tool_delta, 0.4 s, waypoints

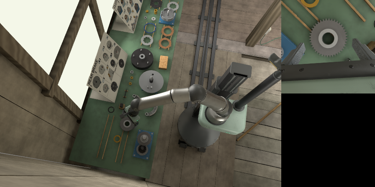R -105 1478 362, -28 94 -21, -60 0 80, 110. Base. Camera 2363, -1 93 36, 100 2 0

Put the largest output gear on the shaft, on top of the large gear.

R486500533500499498500 B500500500
